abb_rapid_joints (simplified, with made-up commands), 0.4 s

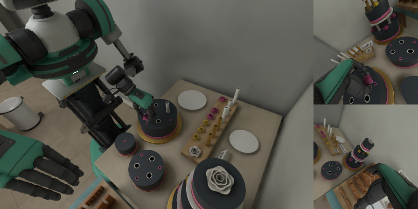R joints 62 63 -31 104 77 -84 6, 519 -294 375, 1 0 -100, 91 42 1, 96, tips 15 -12 123, 21 106 124, 4 106 125, -13 107 122, -28 104 102. L joints 26 13 -45 118 -9 -105 57, 436 46 150, 0 1 -100, -96 -27 0, 25, tips 15 -25 124, 24 -64 126, 6 -66 125, -10 -42 56, -22 -41 51. Torso joints 282. Base. Camera 796 -237 678, -49 50 -71, 78 62 -11
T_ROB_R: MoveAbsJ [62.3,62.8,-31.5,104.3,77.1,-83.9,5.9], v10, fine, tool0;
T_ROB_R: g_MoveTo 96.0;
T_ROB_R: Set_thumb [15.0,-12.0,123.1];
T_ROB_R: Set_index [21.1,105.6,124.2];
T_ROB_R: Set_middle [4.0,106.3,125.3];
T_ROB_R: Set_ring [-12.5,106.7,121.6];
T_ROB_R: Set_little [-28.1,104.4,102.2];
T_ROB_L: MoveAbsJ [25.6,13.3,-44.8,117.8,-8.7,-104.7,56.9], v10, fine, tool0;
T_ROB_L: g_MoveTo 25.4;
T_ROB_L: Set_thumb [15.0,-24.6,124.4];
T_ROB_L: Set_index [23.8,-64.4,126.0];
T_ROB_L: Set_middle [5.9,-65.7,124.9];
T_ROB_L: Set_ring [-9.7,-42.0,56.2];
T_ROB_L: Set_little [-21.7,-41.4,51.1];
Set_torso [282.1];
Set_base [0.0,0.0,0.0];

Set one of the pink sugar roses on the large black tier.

T_ROB_R: Set_thumb [14.9,-12.0,123.1];
T_ROB_L: MoveAbsJ [25.3,13.4,-44.8,117.7,-8.6,-104.4,57.0], v10, fine, tool0;
T_ROB_L: g_MoveTo 10.7;
T_ROB_L: Set_thumb [16.2,-36.7,121.9];
T_ROB_L: Set_index [22.9,-56.7,123.9];
T_ROB_L: Set_middle [5.8,-61.4,123.5];
T_ROB_L: Set_ring [-9.9,-41.8,56.3];
T_ROB_L: Set_little [-21.4,-41.4,51.1];
Set_base [0.1,-0.1,0.0];
